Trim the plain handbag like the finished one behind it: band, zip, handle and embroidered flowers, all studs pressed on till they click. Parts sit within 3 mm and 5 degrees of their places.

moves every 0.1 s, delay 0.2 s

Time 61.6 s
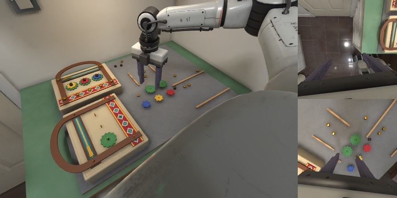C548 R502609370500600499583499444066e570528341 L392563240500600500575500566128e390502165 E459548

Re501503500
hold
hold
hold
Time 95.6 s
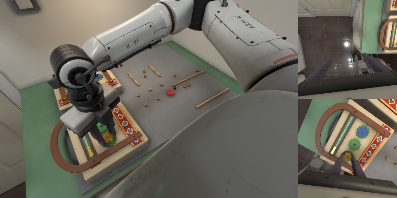C548 R468604302501600500555500583032e530523341 L392562240500600500575500566128e390502165 E459548

R500504500
hold
hold
R500500500
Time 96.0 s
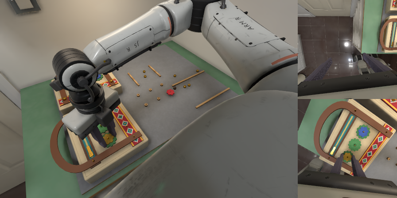C548 R468605302501600500555500583032e530524341 L392562240500600500575500566128e390502165 E459548

hold
hold
hold
R500500500500500500513
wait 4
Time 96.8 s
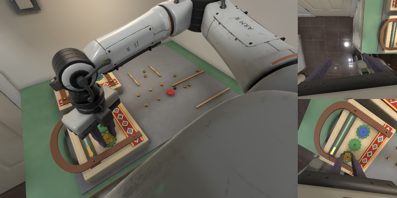C548 R468605302501600500555500583034e530524341 L392562240500600500575500566128e390502165 E459548

hold
hold
R500495500
R501488501500500500506
R511484511500508500500
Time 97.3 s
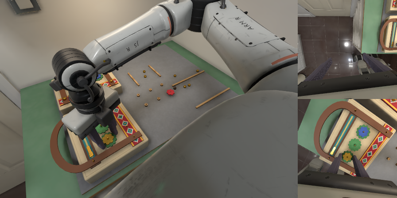C548 R468604302501600500555500583045e530524341 L392562240500600500575500566128e390502165 E459548

R522484524500518500500
R530490534500524500500
R534497537500527500500
R535500538500528499500e549502500
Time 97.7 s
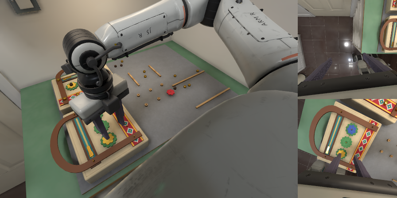C548 R476598311500600499573500569051e543522343 L392562240500600500575500566128e390502165 E459548

R534500538500528499500e547503497
R534503538500527500500e546506494
R534507537501527500500e542508492
R534508538501527499500e538507490
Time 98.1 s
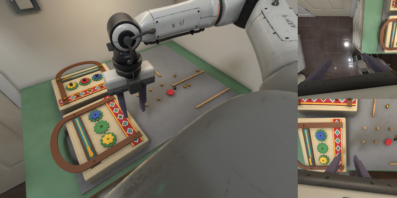C548 R491599328500600499594501533051e565524341 L392563240500600500575500566128e390502165 E459548

R533508538501527499500
R533509537501527500500
R534510537501528500500
R534510538500527499500
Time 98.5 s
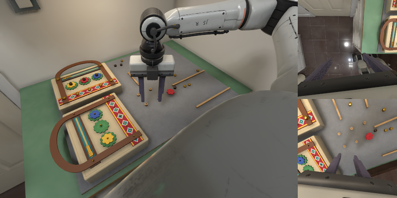C548 R506602344499600499600500492051e581527336 L392562240500600500575500566128e391501165 E459548

R533509537500527499500
R530509534501524500500
R526510529501520500500
R517511518501513499500
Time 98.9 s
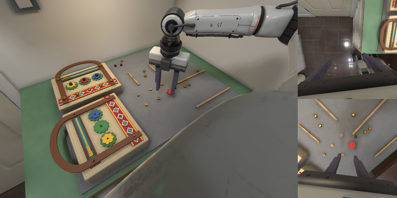C548 R521606360499600499588500453051e590531332 L392562240500600500575500566128e391501165 E459548

R507511508501506499500
R502508502
R500503501
R499501500500500500500
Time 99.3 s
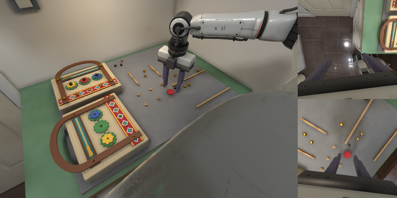C548 R525611365500600500582500442051e591532331 L392562240500600500575500566128e391501165 E459548

hold
hold
R500504500e500497500
R500508501
